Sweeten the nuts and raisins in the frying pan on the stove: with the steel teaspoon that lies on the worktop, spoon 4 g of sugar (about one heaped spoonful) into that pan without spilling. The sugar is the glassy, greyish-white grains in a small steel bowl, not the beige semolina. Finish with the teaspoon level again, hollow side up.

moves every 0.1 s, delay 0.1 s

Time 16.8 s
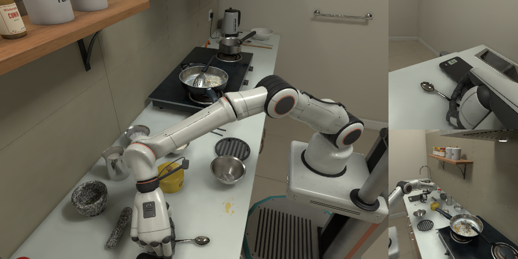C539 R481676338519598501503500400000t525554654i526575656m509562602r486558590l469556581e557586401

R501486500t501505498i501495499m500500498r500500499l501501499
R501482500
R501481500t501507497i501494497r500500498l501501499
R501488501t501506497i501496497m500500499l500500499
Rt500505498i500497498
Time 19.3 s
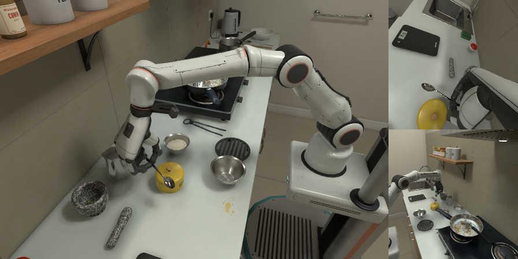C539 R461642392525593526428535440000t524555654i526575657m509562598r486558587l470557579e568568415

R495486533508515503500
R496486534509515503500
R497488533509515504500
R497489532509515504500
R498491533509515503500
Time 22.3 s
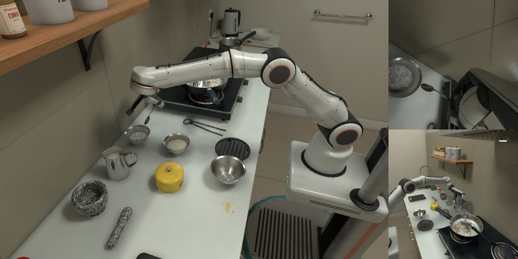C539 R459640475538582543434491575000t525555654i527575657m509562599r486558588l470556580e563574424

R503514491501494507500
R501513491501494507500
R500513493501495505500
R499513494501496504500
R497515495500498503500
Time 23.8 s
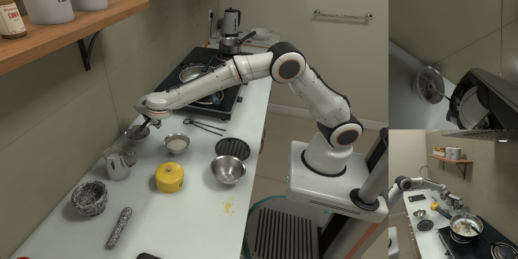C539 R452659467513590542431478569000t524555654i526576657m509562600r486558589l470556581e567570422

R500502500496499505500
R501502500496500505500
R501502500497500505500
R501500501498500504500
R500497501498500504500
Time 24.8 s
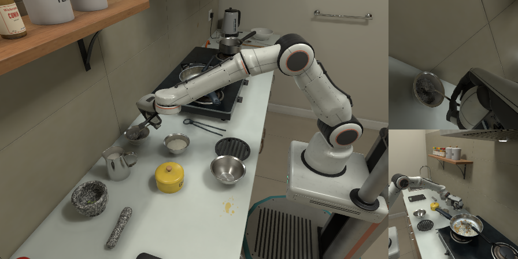C539 R451658466499595532434475571000t524555654i526576657m509562600r486558589l470556581e573564424

R505499503495500508500
R506501504493500510500
R506502505492500512500
R506503504492500512500
R506503502492500512500
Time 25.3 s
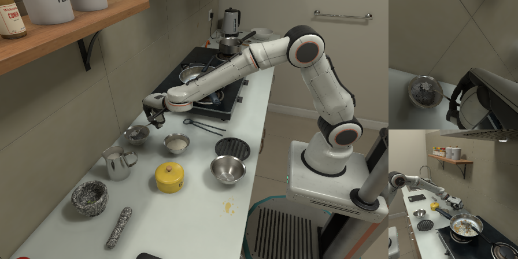C539 R452659467481596520439472574000t524555654i526576657m509562600r486558589l470556581e580559427

R505502503493500512500
R505501503493500511500
R505500503493500510500
R506499503493500509500
R506498504494500509500
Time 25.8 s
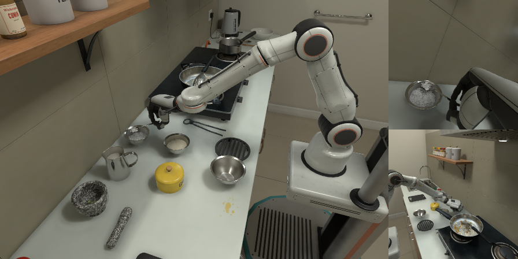C539 R453660468462592508445470578000t525555654i526576657m509562600r486558589l470556581e585555429

R506498504494501509500
R504499502496501506500
hold
R501499500
hold
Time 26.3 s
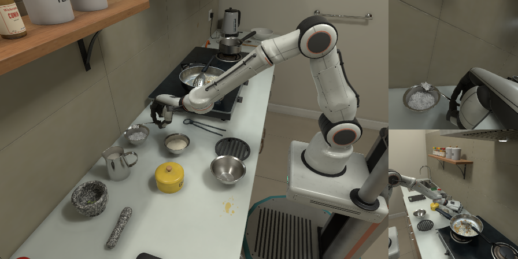C539 R454660468454589503448470580000t525555654i526576657m509562600r486558589l470556581e587554430

hold
hold
R504495502
R508491505500501500500
R512487507500502500500
R515484508500503500500
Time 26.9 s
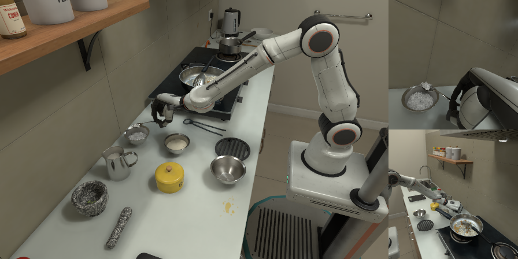C539 R456657470454589504449470580000t525555654i526576657m509562600r486558589l470556581e591552430

R519480510500504500500
R522476512500505500500
R526472515500506500500
R529469517500507500500
R531469519500507499500
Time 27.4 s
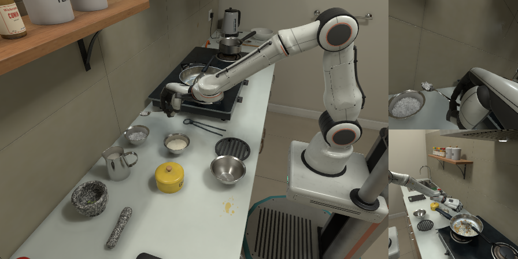C539 R468645476454588508457469585000t525555654i526576657m509562600r486558589l470556581e604547428

R532469519499506499500
R532471520499506499500
R533472521500506499500
R533475522500506499500
R534476524500507499500
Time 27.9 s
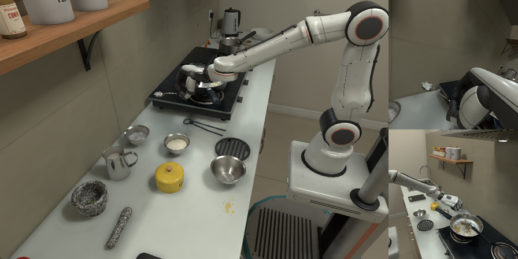C539 R485629487456589513466470589000t525555654i526576657m509562600r486558589l470556581e622543426

R535478525500507499500
R536480525500506500500
R537484526500506500500
R538487526500506499500
R538492525501506499500
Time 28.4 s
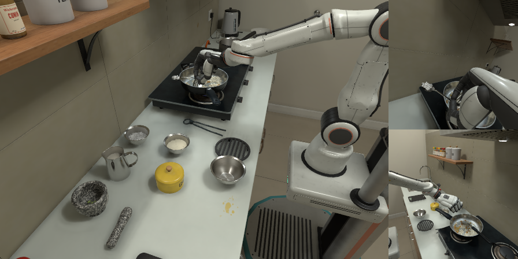C539 R504619501457589517477471593000t525555654i526576657m509562600r486558589l470556581e635543421

R539496525501507499500
R538501525500507499500
R539505525500506499500
R539509525500506500500
R539511525500506500500
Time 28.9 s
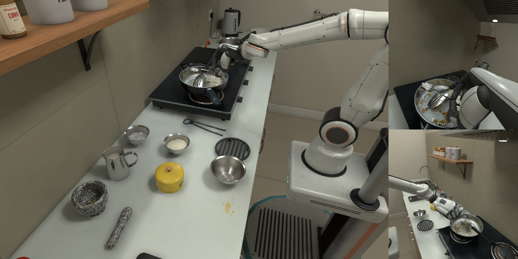C539 R526619515460589522487471595000t525555654i526576657m509562600r486558589l470556581e642544414

R537514524500506499500
R535514524501505499500
R529509520501503496500
R522504516501502492500
R511500510501500492500
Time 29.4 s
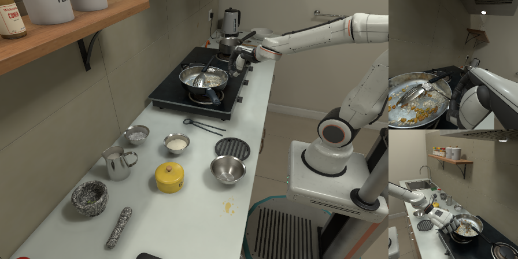C539 R544625527465590525493471595000t525555654i526576657m509562600r486558589l470556581e642544411

R504498505501499493500
R502496503501499492500
R501494503501498491500
R500492503501497488500
R499491503501496486500
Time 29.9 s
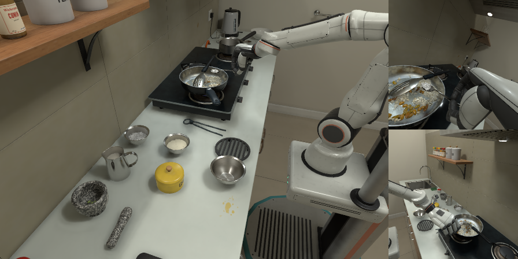C539 R547624530479594526486471595000t525555654i526576657m509562600r486558589l470556581e640543414

R497491503502496484500
R496490503503496483500
R494490503503495483500
R494490503502495483500
R493491503503496483500
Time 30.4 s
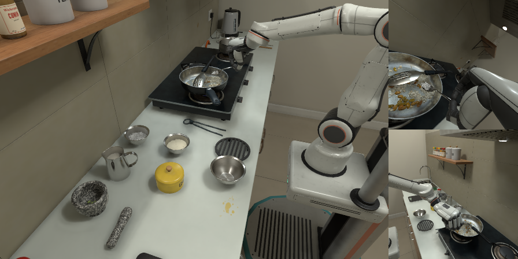C539 R547619532506595529469474592000t525555654i526576657m509562600r486558589l470556581e634543420

R492492503504495484500
R490492502504495483500
R490492501504495483500
R489493500504495483500
R489494500505495484500
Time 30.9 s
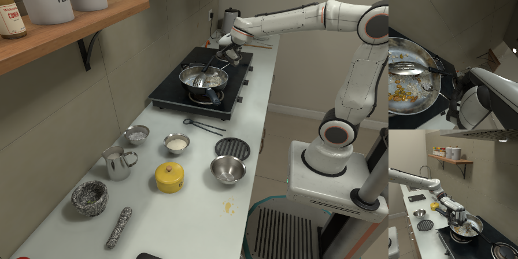C539 R543615534533587537454480587000t525555654i526576657m509562600r486558589l470556581e624543427

R488494499505496484500
R488494499505496483500
R487494498506495483500
R487494498506495485500
R490494498505496488500
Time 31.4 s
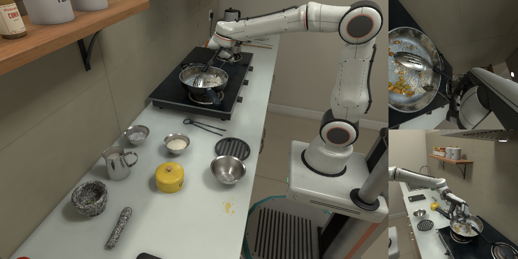C539 R537611534554568549442489581000t525555654i526576657m509562600r486558589l470556581e614545432

R494496498503497491500
R497497499502499495500
hold
R501500500500500500500
hold
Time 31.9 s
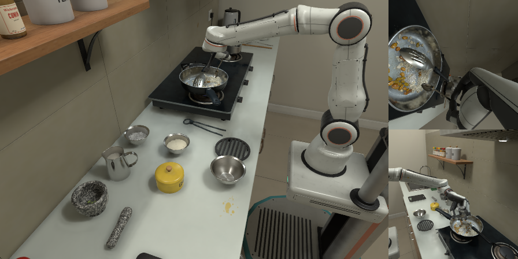C539 R535609534560560553438492578000t525555654i526576657m509562600r486558589l470556581e610545433

hold
hold
hold
R502500499t501502500i501495497
hold
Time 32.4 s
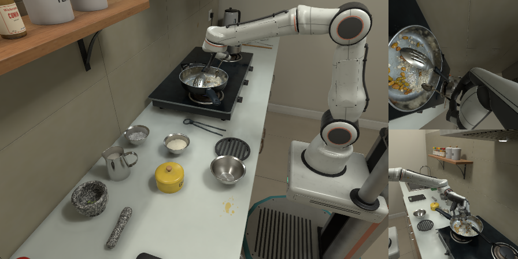C539 R535609533560560553438492578000t525555654i526576657m509562600r486558589l470556581e611545432

hold
hold
R499495494498498500500
R497490487496496499500
R495485478494493498500
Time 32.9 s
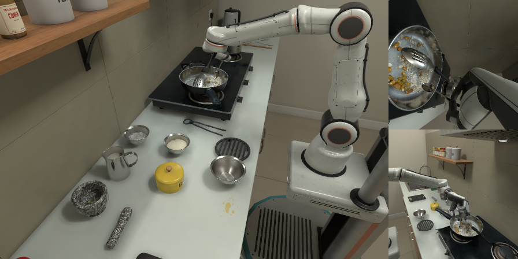C539 R534608532559560553437494577000t525554655i526575657m509562600r486558589l470556581e612545431

R494483471493491498500
R493480464491489498500
R491478458489487498500
R489480455489486498500
R488484455489486498500
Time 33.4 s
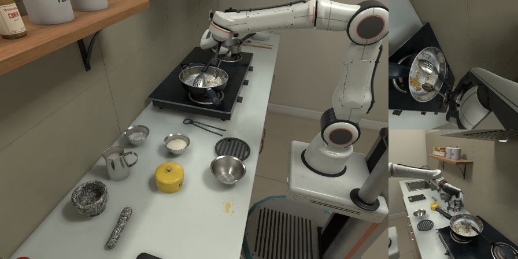C539 R529598513551566556422507562000t525554655i526575657m509562600r486558589l470556581e623543426

R487489455488487498500
R487493455488487498500
R485498454488486497500
R485501454488486497500
R484504454487486498500
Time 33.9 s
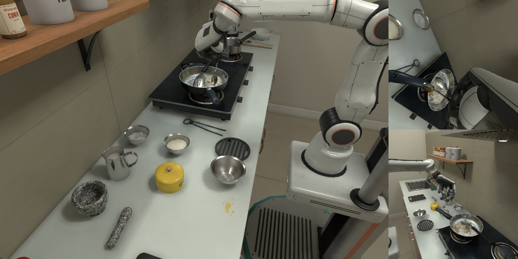C539 R521595488539574554409522536000t525554655i526575657m509562600r486558589l470556581e627543424

R483506453487486498500
R483509453488487497500
R483512452488487497500t501504498
R483514453488487497500
R483515454488487497500
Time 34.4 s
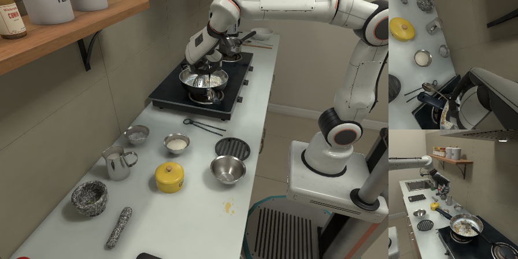C539 R510600462530583548405531506000t525554655i526575657m509562600r486558589l470556581e623543424

R483516454488487497500
R484517454488487497500
R484518454488487498500
R484519454488487498500
R485520455489488497500
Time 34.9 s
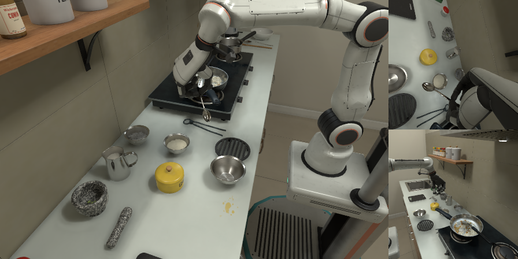C539 R500609436524589538410535475000t525554655i526575657m509562600r486558589l470556581e615544423

R485520455489488497500
R486521455488488498500
R486522456488488498500
R486523456489488498500
R486524455489488498500
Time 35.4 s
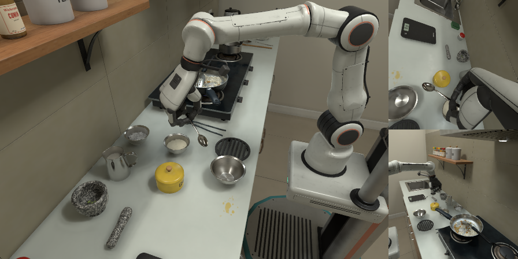C539 R491621411522594527421533449000t525554655i526575657m509562600r486558589l470556581e602547421

R487524456489489498500
R488526457488489498500
R489527458488489499500
R489528459488489499500
R489529459488489499500
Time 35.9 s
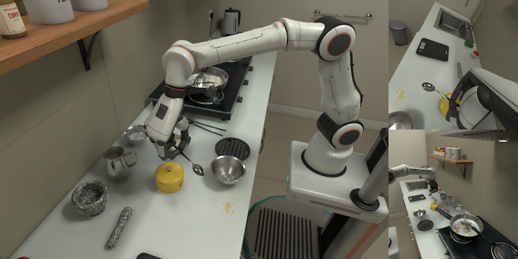C539 R484635386521597514436525427000t525554655i526575657m509562600r486558589l470556581e587554418

R489531460488490499500
R490532462488490499500t500504497i501496498
R490534463487490499500
R490538465487490499500
R491539467487491499500t500505498r500500499l501500499
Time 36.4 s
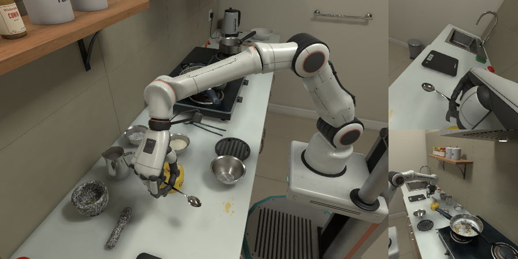C539 R478650366523597501452512413000t525554655i527575657m509562600r486558589l470556581e574563414

R493537472488492500500
R494534478489494500500t500507497i501494497m500500499
R496529483490495500500
R497524486491496500500t500508496i501493496m500500498r499501499l500501499
R498518490493498501500
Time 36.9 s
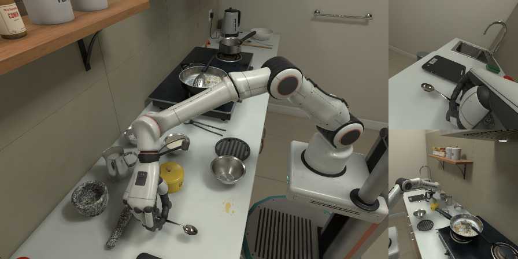C539 R473670350525596485467493406000t525554655i527575657m509562599r486557588l470556580e559580410

R499513494495499501500t501508496i502491495r500501498
R500506498
R500501500499500500500t501510495m499501499l500500499
R501499501i501490494
hold
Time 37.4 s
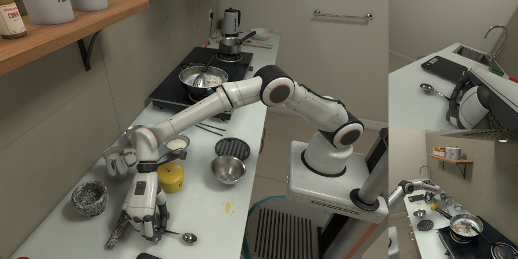C539 R472675347525595480469488406000t525555654i527575657m509562597r486559587l469557579e557583410

hold
Rt501505498i501493497
Rt501503499i501495498m500500501r500500501
R501498501i501495497m500499502l501499501
Rm500499503r500499502l501499502
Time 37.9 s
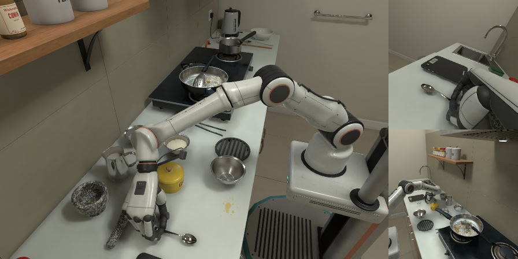C539 R472675347525595480469488406000t525555655i526575658m509562597r486558587l469557578e557583410

hold
hold
R501499500
R501501500
R501503501m500501500
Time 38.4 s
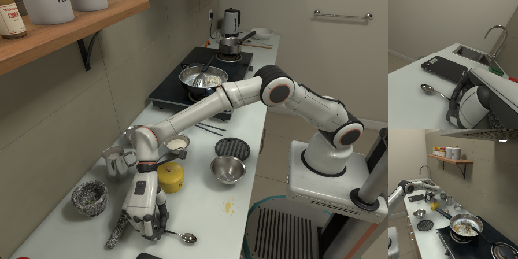C539 R472675347525595480469488406000t525555655i526575658m509561599r486558588l470556580e557583410

R501503501m500501499r499501499l500501499
R501503501m500501498r499501498l500501498
R501503500m500501496r500501497l501501497
R501499500t500502499i501496497r500501496l501501497
Ri501497498r500501498
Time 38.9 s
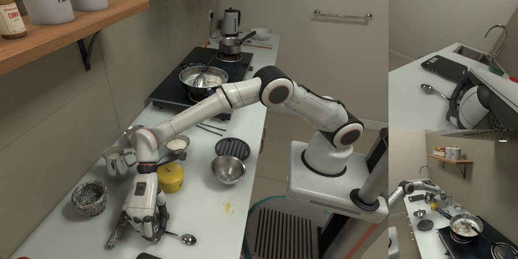C539 R472676347525595480469488406000t525555654i526575657m509563596r486558586l470557578e556584410

hold
hold
Rm500500501l500499501
hold
Rt500502500
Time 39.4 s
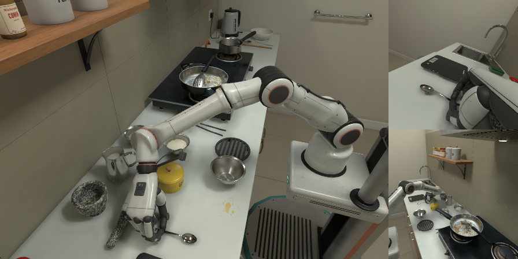C539 R472676347525595480469488406000t525555654i527575657m509563596r486559585l469557577e556584410

R502499501t500501500i500499499m500500499l501501500
Rt500499500i500501500
Rt500498500i500501500l500501499
Rt500497500i500502500
hold
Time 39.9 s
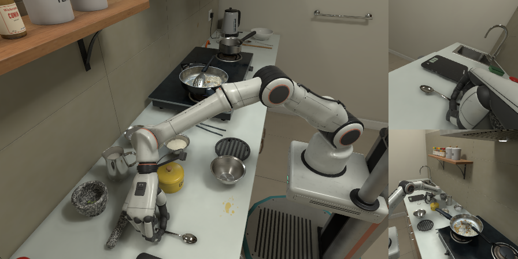C539 R472676347525595480469488406000t525554654i527576657m509563595r486559585l469558577e557584410

hold
hold
Rt500497501i500502500
Rt500496501
R501499501
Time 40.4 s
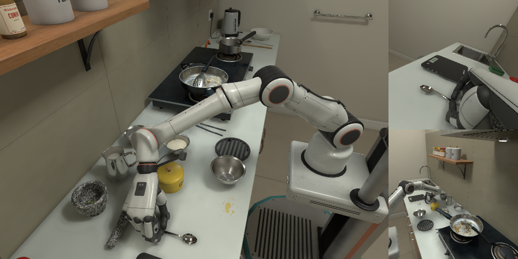C539 R472676347525595480469488406000t525552654i527579657m509563595r486559585l469558577e557584410

Rt500496500
Rt500496500i500501500
Rt499490500i498509499m500499505r500498504l501498503
Rt499489501m500499508r500497505l501498505
Rt499490501m500500508r500497505l501498505
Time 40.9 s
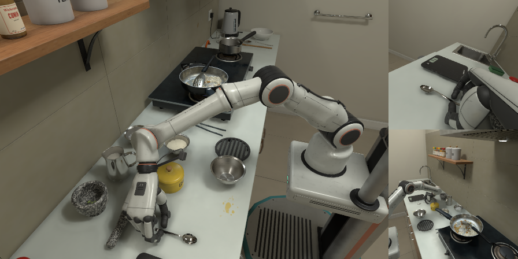C539 R472676347525595480469488406004t525547654i526582657m509562596r486559585l469558577e557584410

R502499501m500500503r500500503l501499504
R502497501t499496502m500500503r500500503
R501495501t499498502i500499500l500500502
R501491501r500500502
R501488501t500505500r500501502l500500501
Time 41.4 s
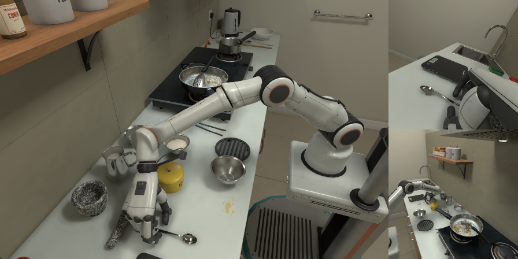C539 R472675347525595480469488406016t524537655i525589657m509561605r486556592l470555584e557583411

R501490500t501507499
Rt501507499
hold
Rt500502500
hold
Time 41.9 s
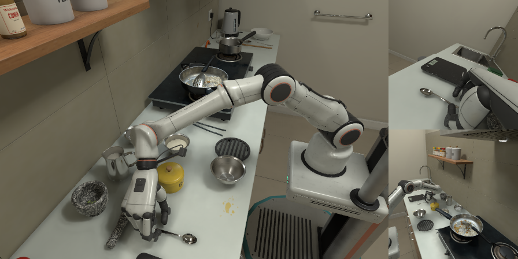C539 R472672347525595480469488406009t525545655i525588657m509561605r486557594l469555584e558582411

hold
Ri500497500
R498500502504499498500t500504500i501495500
R494501504507499497500i501495500
R493502504508499497500t500504500i501495500
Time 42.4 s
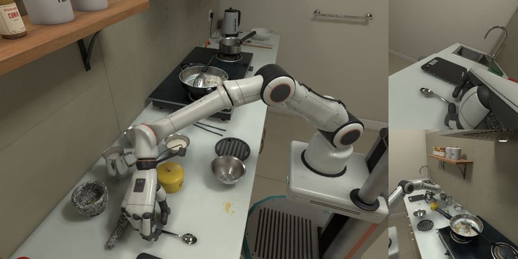C539 R471673348527595483470492405004t525547655i525585657m509561605r486557594l469555584e556585410

R496501504507499498500t500503500i500496500
R498500502t500503500
R500499501501500500500t500499500i500499500
Rt500499499i500499499m500500499r500500499l501500499
Rt499501500i500498500m500500501r499500500l501500500
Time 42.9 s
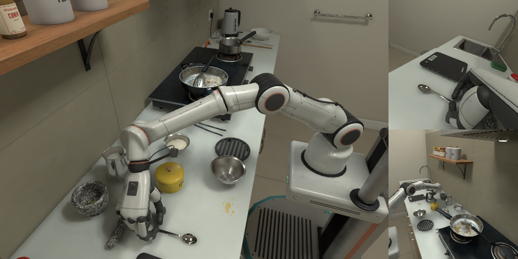C539 R470674349530595491470500405000t525550655i526581657m509561605r486557594l469555584e554589408

Rt500505500i501495500
Rt500505500
Rt500505500i500495500
Rt500504500i500497500
Rt500504500r501500500
